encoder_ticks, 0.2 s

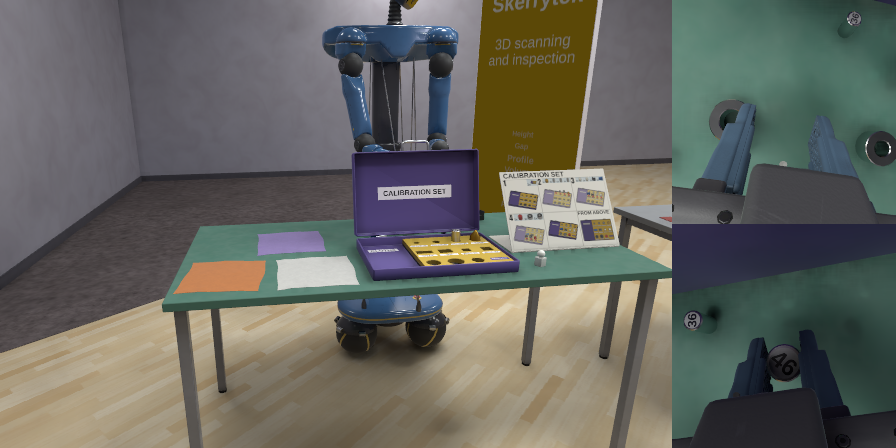R joints -26 11 75 -18 -56 33, 585 -31 74, 57 -1 -82, -1 -100 0, 25. L joints -17 -12 110 -11 -64 19, 476 132 126, 58 0 -82, 0 -100 0, 44. Torso joints 801. Base. Camera 2339 -627 594, -95 14 -29, 15 99 -1
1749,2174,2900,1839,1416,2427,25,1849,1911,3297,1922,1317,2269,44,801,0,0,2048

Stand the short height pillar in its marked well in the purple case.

1761,2115,3011,1855,1372,2395,0,1837,1968,3223,1916,1332,2280,44,801,0,0,2048
